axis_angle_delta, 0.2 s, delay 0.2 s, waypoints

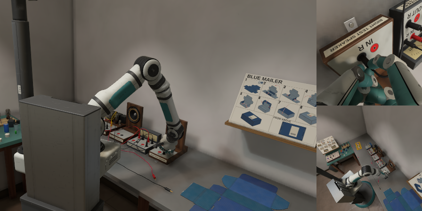R 591 -200 75, 50 33 -80, 86 -12 49, 21, tips 0 24 109, 9 -3 143, -16 -18 82, -5 7 143, -16 -5 147. Base. Camera -720 -542 787, 91 29 -30, 33 -94 9

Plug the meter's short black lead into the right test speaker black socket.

position: 0.2 0.2 0.1; rotation: -0.26 0.96 -0.02 0.4; gripper: 2.0; thumb: 0.0 0.5 -0.9; index: -1.1 0.5 -0.7; middle: 0.3 0.2 1.2; ring: 0.8 -1.0 -0.7; little: 0.0 0.0 0.0
base: 0.0 0.0 0.0
